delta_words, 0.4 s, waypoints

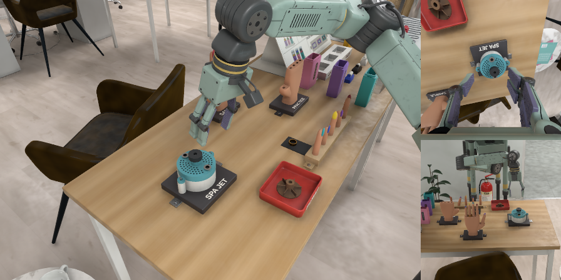R -5 393 516, -21 97 7, -74 -11 -66, 68. Base. Camera 579, -2 64 77, 100 3 0

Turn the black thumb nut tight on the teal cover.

R right 20 up 20 near 7 tipaway 2 tipleft 6 open 7 B499500500
